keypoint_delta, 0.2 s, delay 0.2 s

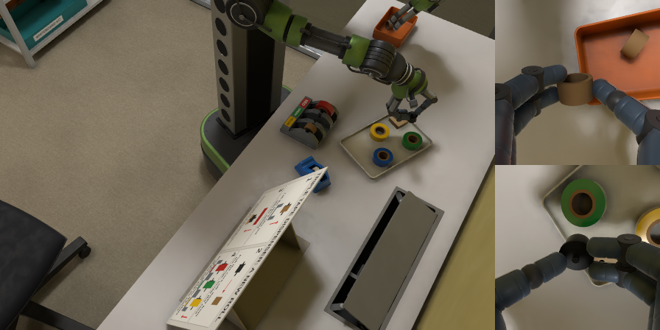R 460 1044 823, 31 94 -15, -95 30 -7, 16, tips 0 -17 130, 12 16 130, -12 16 131. L 482 1029 1184, -42 90 14, 72 24 65, 23, tips 0 21 145, 12 -18 146, -12 -22 146. Base. Camera 1127, 0 85 53, 100 0 0

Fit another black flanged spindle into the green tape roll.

R550482444413526534440504537t500505498i500497498m500496499 L516510526497490519517502542t500489496i500503500m500515495 B500500500
